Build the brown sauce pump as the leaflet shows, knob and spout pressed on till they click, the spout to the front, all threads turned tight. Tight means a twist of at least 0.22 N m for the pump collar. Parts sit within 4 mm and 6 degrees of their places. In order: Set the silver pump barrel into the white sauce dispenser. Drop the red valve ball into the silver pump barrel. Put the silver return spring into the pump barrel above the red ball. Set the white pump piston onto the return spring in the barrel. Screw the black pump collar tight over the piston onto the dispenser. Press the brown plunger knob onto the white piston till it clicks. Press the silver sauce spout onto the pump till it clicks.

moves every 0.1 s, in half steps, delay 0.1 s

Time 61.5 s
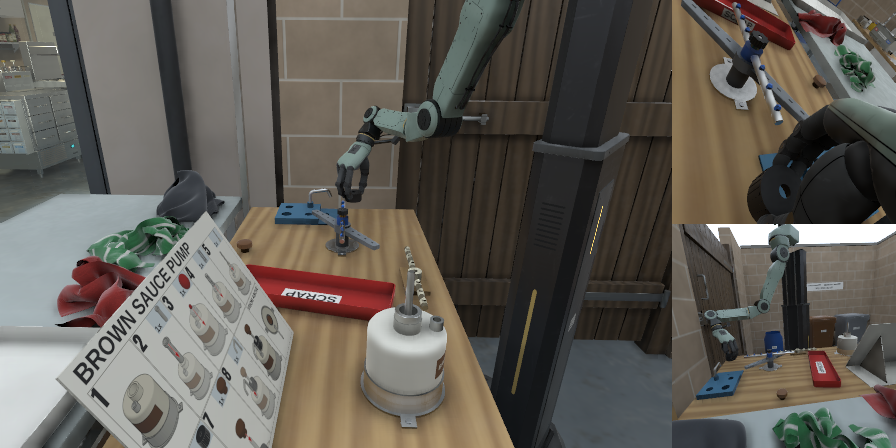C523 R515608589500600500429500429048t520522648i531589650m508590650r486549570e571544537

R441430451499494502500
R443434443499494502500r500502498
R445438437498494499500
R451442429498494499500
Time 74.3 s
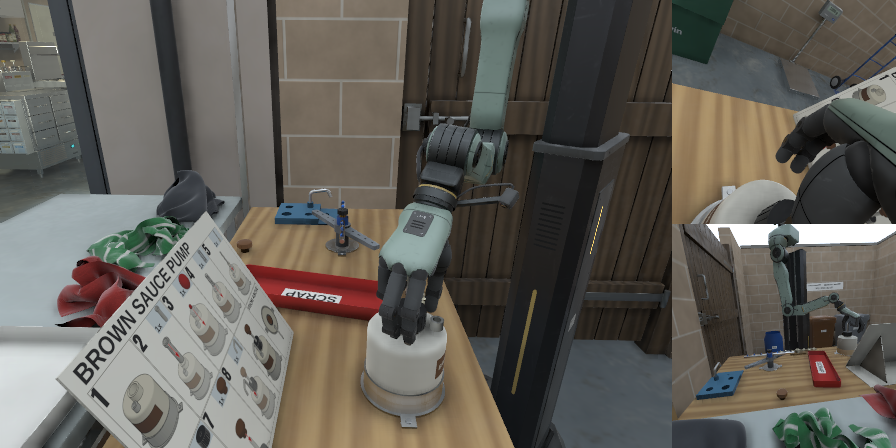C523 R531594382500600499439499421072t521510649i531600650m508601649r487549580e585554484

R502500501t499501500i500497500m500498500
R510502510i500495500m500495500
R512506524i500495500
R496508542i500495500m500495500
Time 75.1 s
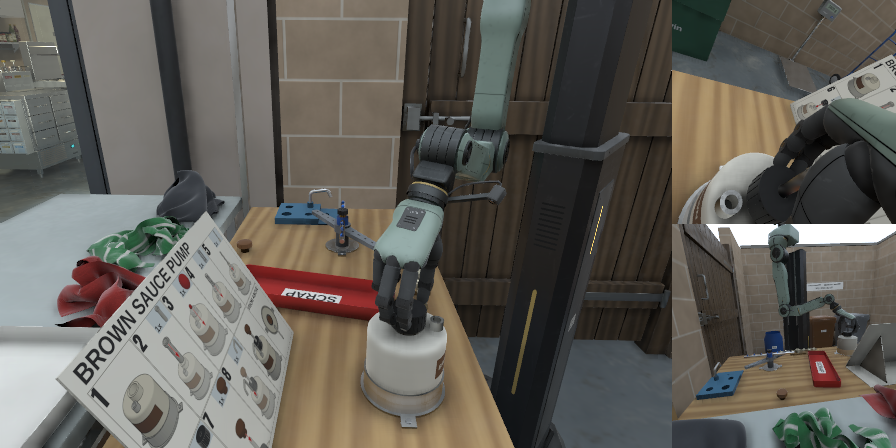C523 R530596391500600499439499421062t520511649i531591650m508592650r487549580e588554491

Rt500505500i500499500m500499500r500500499
Rt500512499i499497499m500497499r500500497
R500500503500502500500t501519499i499493499m500494499r500500496
Rt501518498i499491499m500492498r500500496
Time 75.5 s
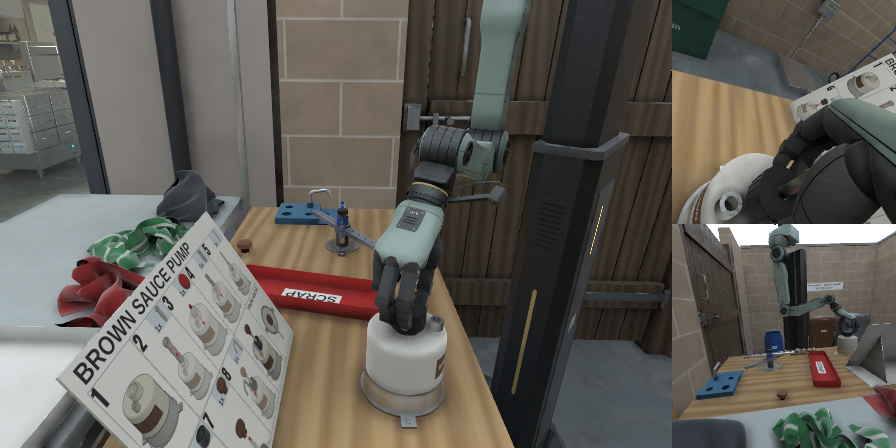C523 R530596391500600499438500421050t520521648i531589650m508590649r487549577e588554491

R500500500500506500500t501517497i499487498m500488497r500500497
R500500500500522500500t501517497i499486498m500487497r500500497
R500500500500538500500t502518497r500500497
R500500503500550500500i498488498r500501497
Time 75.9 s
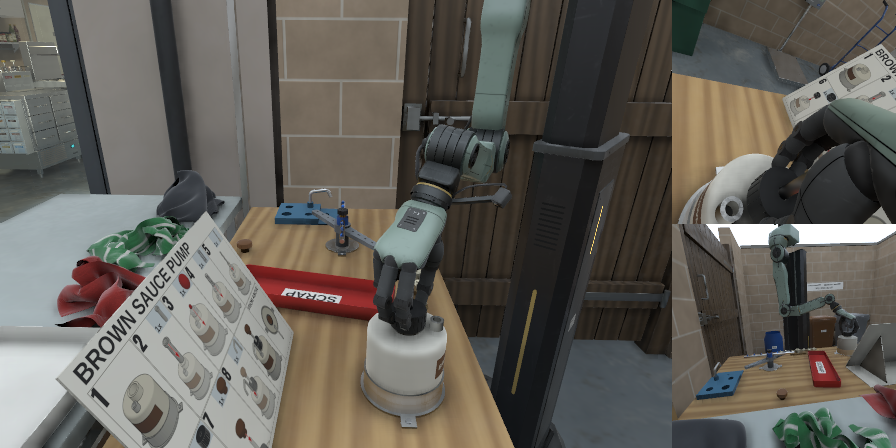C523 R530596390500600499427500432048t516521648i532586650m509589650r487549573e588554490

R499500504501560498500t507519497i498490498m499487497r500501497
R499500504503566500500
R498502506503570500500t509518498r500501497
R499502504500576500500t512518498
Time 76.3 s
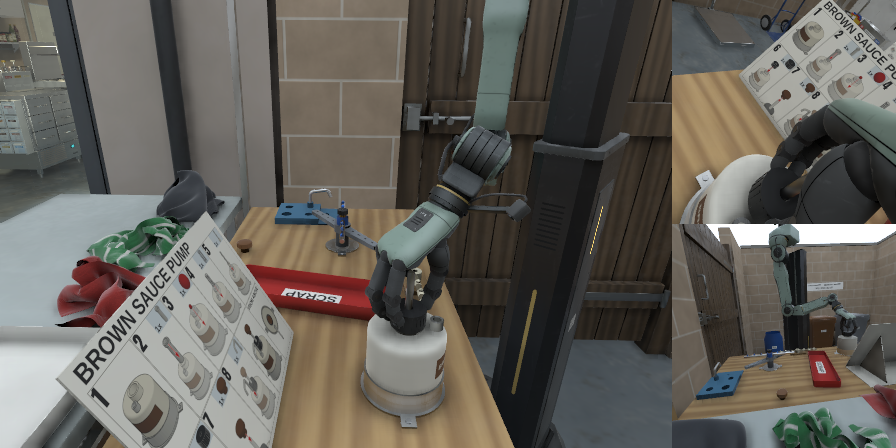C523 R530596390501600499404500471046t512522648i533585650m509590650r487550570e586554484

R501502506502582501500t515518498i497490498m499486496r500501498
R501500506503580500500t518518498r500501499
R501502508504566498500
R502500504503548500500
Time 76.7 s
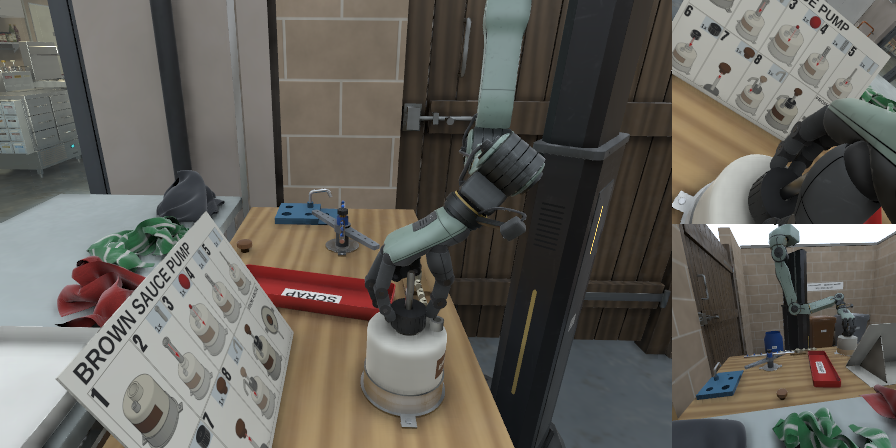C523 R529596390500600498403500524045t520523649i533584650m509590650r486551568e583551470

R503500510503526500500
Rt503515497i497493498m498484495
hold
R506500515503506500500t496515497m498486496
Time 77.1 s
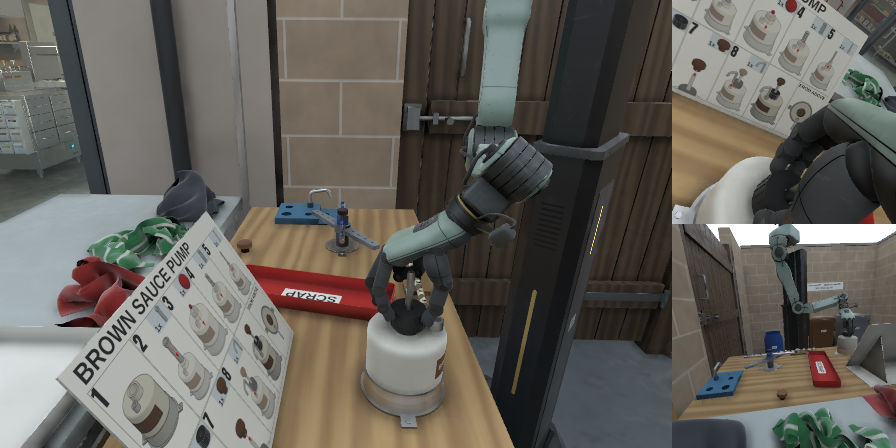C523 R529596389500600499405500532042t524525648i532582650m509590650r486552568e583550467

hold
hold
Rt499510498i499496499m499491498
Rt500502500i500499500m500498500
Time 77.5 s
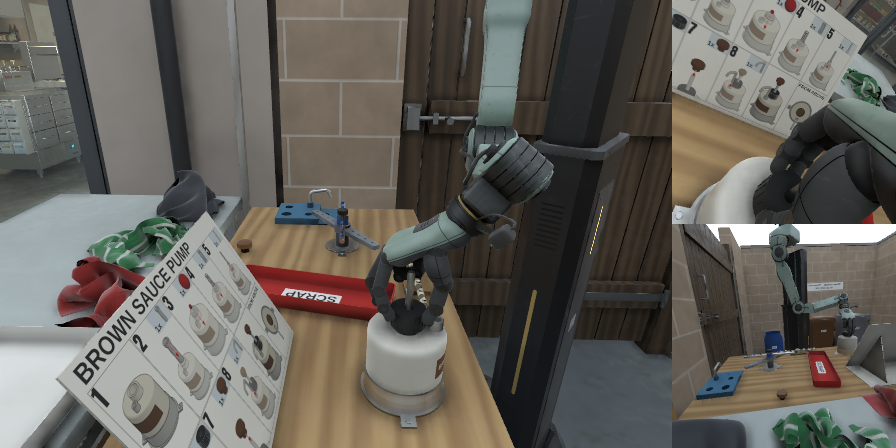C523 R529596389500600499406500533043t523525648i532582650m509591650r486552568e583550466

Rt501500500i500501500m501500500
R506502515501506498500t500499500m500500499
R504502511i499500500m500500499
Rt498499500m499500500
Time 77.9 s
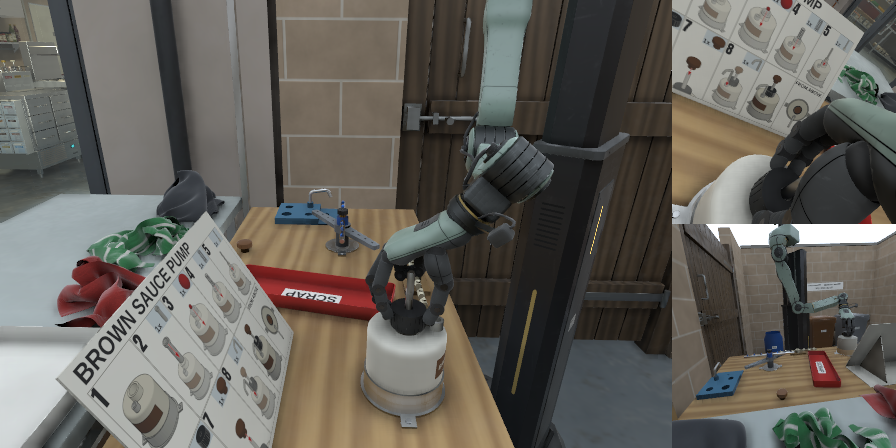C523 R529596390500600499406500535048t525522649i533587650m509593650r486552568e583550466

R504494505501494498500t498497500i499501499m499503500
R502486504500486500500t496493500i498508499m499507500r500498504
R500478503500478500500t494491499i498511499r500497507
R502472501500470500500t496494500i498510500m500502500r500497508
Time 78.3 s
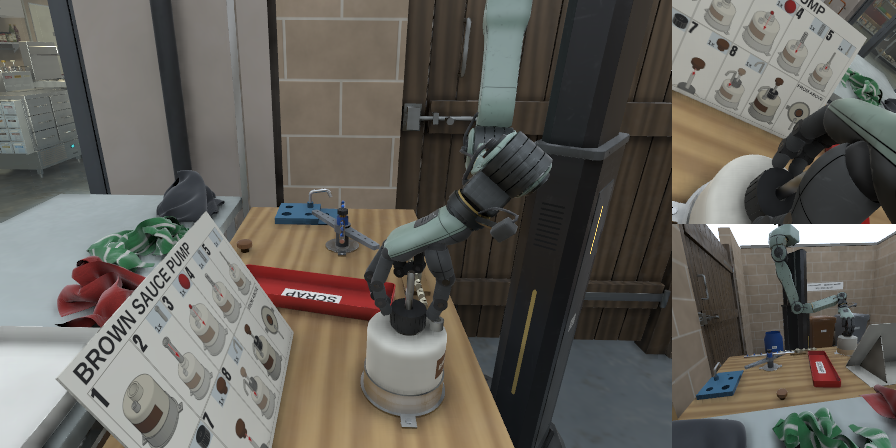C523 R530593391500600499403500526062t522516648i531594649m508599650r487549572e583551469

R500470500500466500500t498499500i499503500r500499507
R500468500500466500500
R500468500500464500500r500500503
R500466500500464500500
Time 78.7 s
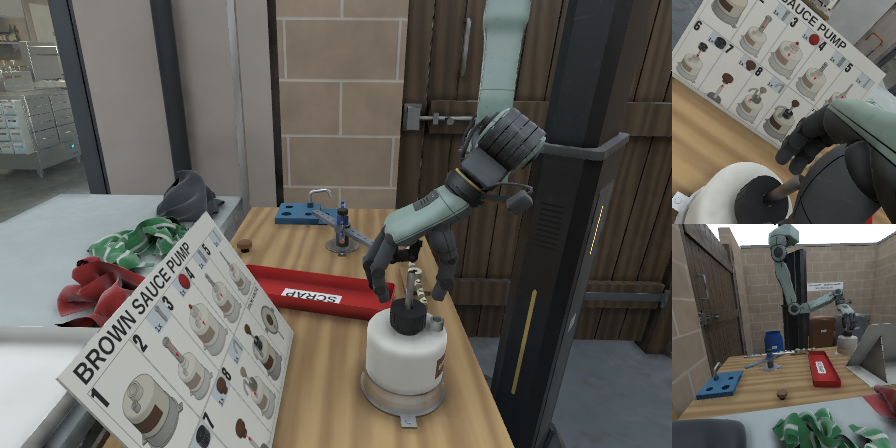C523 R530586391500600500400500499064t520514648i530598649m508598650r487548579e584552475

R499468502500466500500r500500501
R498468503499466502500
R486470519500474500500
R472474541500486500500t500502500i500498500m500497499
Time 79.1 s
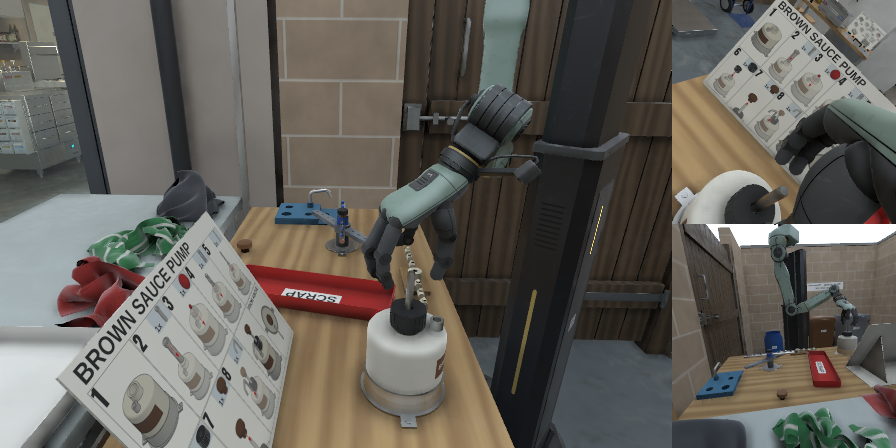C523 R529579393500600500403500475064t520515648i530598649m509598650r487548580e585553480

R457484561t500505500i500495500m500495499
R447498578t500505500i500498500m500497499r500500499
R442506584500504500500t500501500m500499500r500501500
R441512583500506500500t499500500i500500501r500500501
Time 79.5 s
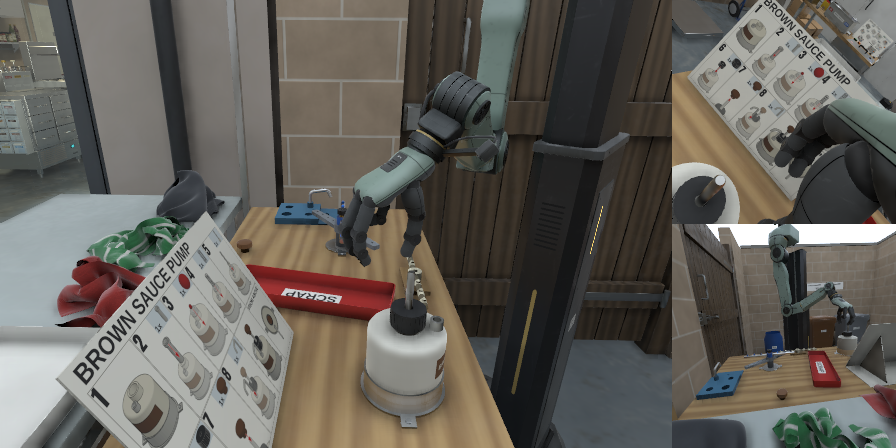C523 R518578409500600499404500474056t520519649i530595649m508594649r487548579e586554489

R442516581500506500500t500507499i500496500m500496500r500500499
R442518581502506501500t500501500i500499500m500499500r500499500
R443520583t500503500i500498500m500499500
R443522583502504501500t500497500i501500500r500500501
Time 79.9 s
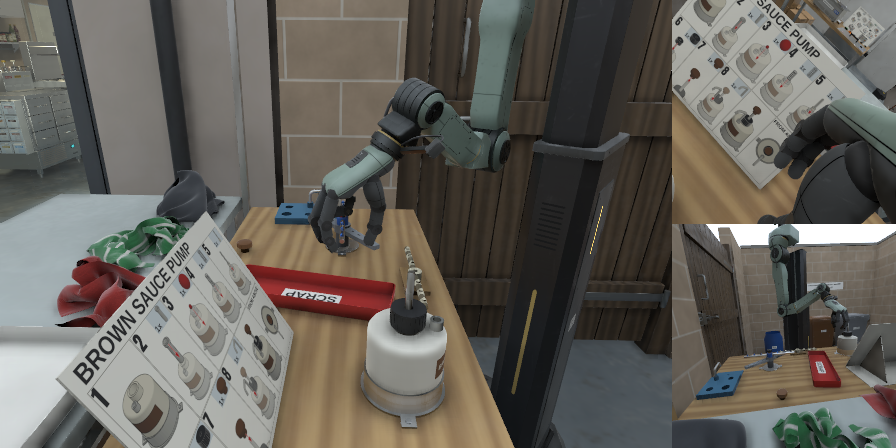C523 R505582427501600500403501477052t520521648i530593650m508592649r487548579e590555495

R442522581499506502500t500498500
R443524583500506503500
R443526583502506501500
R442524581
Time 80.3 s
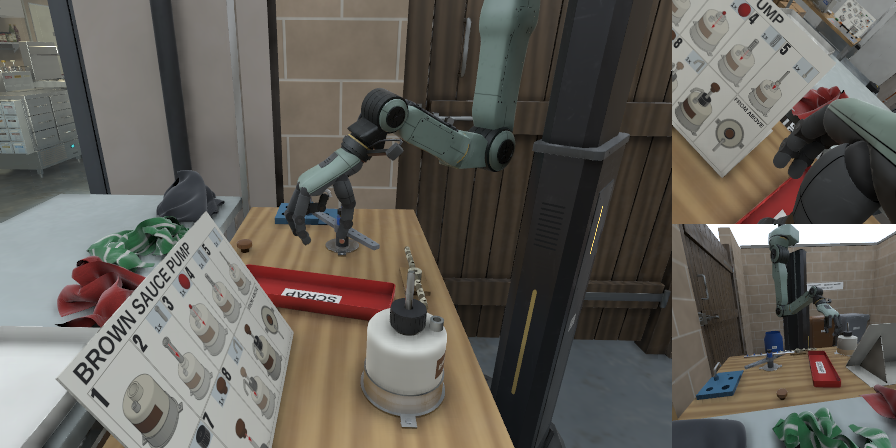C523 R492587446501600499402501481054t519520648i531592650m508592649r487548580e592555497

R443524580502504501500
R443526580502506501500
R443526580502506501500
R443526580502504501500
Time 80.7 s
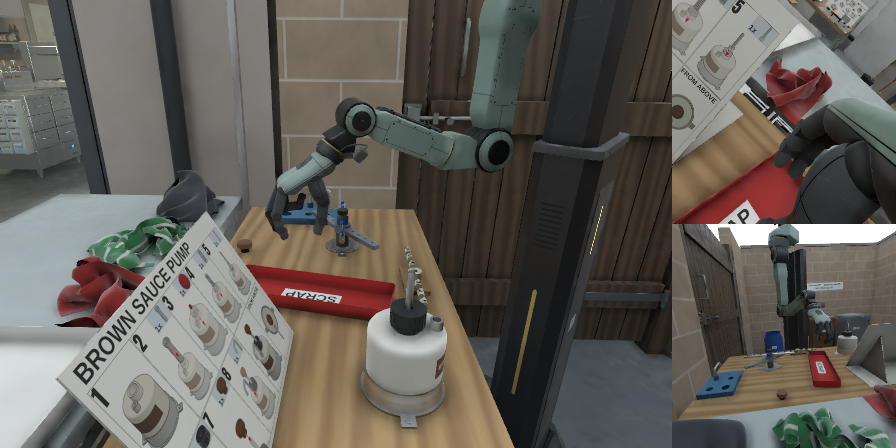C523 R479592464501600499401501484054t519520648i531592650m508592649r487548580e589555495

R443528580502504501500
R443530580502506501500
R443528580502506501500
R443528580502504501500
